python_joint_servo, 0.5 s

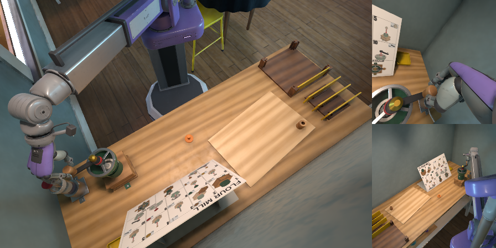R joints 33 103 263 2 -66 -3, 763 -434 268, 0 0 -100, 87 -50 0, 20, tips 15 27 122, 24 61 123, 7 63 123, -8 28 64, -17 31 57. Torso joints 642. Base. Camera 980 -52 843, -42 4 -91, 25 97 -8
arm.servo_j([0.573, 1.797, 0.263, 0.038, -1.152, -0.053])
arm.gripper.move(0.020)
arm.move_thumb(0.015, 0.027, 0.122)
arm.move_index(0.024, 0.061, 0.123)
arm.move_middle(0.007, 0.063, 0.123)
arm.move_ring(-0.008, 0.028, 0.064)
arm.move_little(-0.017, 0.031, 0.057)
torso.move(0.642)
base.move(0.000, 0.000, 0.000)

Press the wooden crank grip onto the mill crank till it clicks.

arm.servo_j([0.573, 1.789, 0.261, 0.037, -1.145, -0.054])
arm.gripper.move(0.005)
arm.move_thumb(0.018, 0.052, 0.112)
arm.move_index(0.022, 0.050, 0.120)
arm.move_middle(0.006, 0.050, 0.117)
arm.move_ring(-0.008, 0.029, 0.064)
arm.move_little(-0.016, 0.030, 0.058)
base.move(0.000, 0.000, 0.001)
